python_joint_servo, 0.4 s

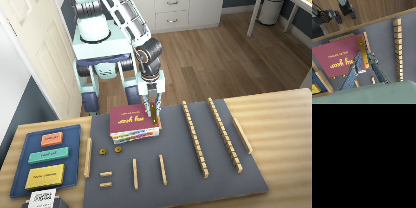R joints -9 39 23 111 -25 35 49, 437 208 99, -1 0 -100, 3 100 0, 20. Torso joints 396. Base. Camera 1020 153 745, -69 8 -72, 16 99 -5
arm.servo_j([-0.152, 0.689, 0.395, 1.930, -0.430, 0.617, 0.858])
arm.gripper.move(0.020)
torso.move(0.396)
base.move(0.000, 0.000, 0.000)

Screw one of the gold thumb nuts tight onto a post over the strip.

arm.servo_j([-0.149, 0.670, 0.400, 1.937, -0.427, 0.623, 0.854])
arm.gripper.move(0.032)
